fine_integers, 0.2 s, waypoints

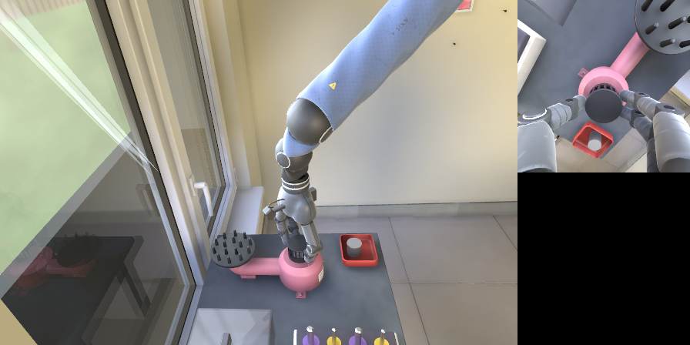R 732 -487 886, 1 0 -100, 54 -84 0, 54, tips 0 -41 176, 15 36 178, -15 36 178. Base. Camera 702 138 1510, 14 -83 -54, -99 -10 -11
73209,-48675,88642,30149,8821,102,5448,0,-4099,17617,1517,3610,17803,-1517,3588,17788,0,0,0

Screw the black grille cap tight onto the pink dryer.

73235,-48545,88688,30145,8812,92,5313,0,-4034,17610,1517,3585,17809,-1517,3201,17788,4,-6,-2
